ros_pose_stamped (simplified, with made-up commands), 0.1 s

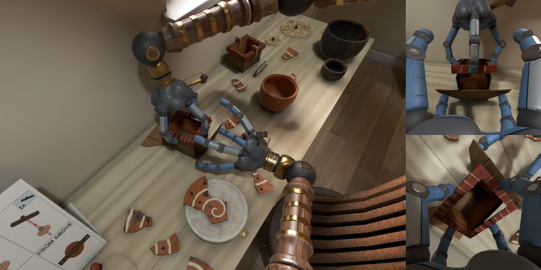R 740 -72 116, -28 6 -96, 22 98 0, 110, tips 0 -63 179, 78 3 178, -1 67 179, -79 3 179. L 637 -45 134, 97 -22 0, -16 -69 71, 195, tips 0 110 179, 110 0 179, 0 -110 179, -110 0 179. Base. Camera 546 334 720, 17 -53 -83, -96 -29 -2
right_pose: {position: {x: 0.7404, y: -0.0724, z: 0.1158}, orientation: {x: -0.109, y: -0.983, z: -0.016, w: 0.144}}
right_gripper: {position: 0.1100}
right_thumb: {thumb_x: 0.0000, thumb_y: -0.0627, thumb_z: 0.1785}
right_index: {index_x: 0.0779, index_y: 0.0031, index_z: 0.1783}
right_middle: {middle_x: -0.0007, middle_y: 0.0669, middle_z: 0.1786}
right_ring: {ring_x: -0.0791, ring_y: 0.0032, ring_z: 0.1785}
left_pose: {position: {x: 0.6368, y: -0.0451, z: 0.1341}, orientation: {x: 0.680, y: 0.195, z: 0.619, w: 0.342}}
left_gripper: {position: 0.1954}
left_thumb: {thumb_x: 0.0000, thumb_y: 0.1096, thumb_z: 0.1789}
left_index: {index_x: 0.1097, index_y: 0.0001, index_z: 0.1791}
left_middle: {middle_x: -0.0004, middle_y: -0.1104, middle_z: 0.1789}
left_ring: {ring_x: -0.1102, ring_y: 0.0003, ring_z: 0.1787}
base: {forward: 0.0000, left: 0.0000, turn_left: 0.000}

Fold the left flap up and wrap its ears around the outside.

right_pose: {position: {x: 0.7401, y: -0.0722, z: 0.1152}, orientation: {x: -0.108, y: -0.983, z: -0.015, w: 0.146}}
right_gripper: {position: 0.0946}
right_thumb: {thumb_x: 0.0000, thumb_y: -0.0469, thumb_z: 0.1756}
right_index: {index_x: 0.0326, index_y: 0.0124, index_z: 0.1692}
right_middle: {middle_x: -0.0009, middle_y: 0.0199, middle_z: 0.1635}
right_ring: {ring_x: -0.0321, ring_y: 0.0122, ring_z: 0.1695}
left_pose: {position: {x: 0.6388, y: -0.0458, z: 0.1337}, orientation: {x: 0.680, y: 0.195, z: 0.619, w: 0.342}}
left_thumb: {thumb_x: 0.0000, thumb_y: 0.1086, thumb_z: 0.1789}
left_index: {index_x: 0.1087, index_y: 0.0001, index_z: 0.1792}
left_middle: {middle_x: 0.0000, middle_y: -0.1098, middle_z: 0.1791}
left_ring: {ring_x: -0.1079, ring_y: 0.0003, ring_z: 0.1786}
base: {forward: -0.0001, left: 0.0000, turn_left: 0.000}
